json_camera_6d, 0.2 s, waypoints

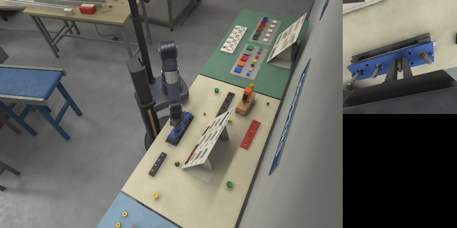R 45 87 1524, 9 59 80, -49 73 -48, 16. Base. Camera 1356, -9 -59 -81
{"arm": {"position": [0.045, 0.087, 1.524], "rotation": [0.868, 0.352, -0.351, -0.489, 0.729, -0.480], "gripper": 0.016}, "base": [0.000, 0.000, 0.000]}

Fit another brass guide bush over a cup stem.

{"arm": {"position": [0.044, 0.088, 1.525], "rotation": [0.868, 0.354, -0.348, -0.488, 0.734, -0.472], "gripper": 0.031}, "base": [0.000, 0.000, 0.000]}
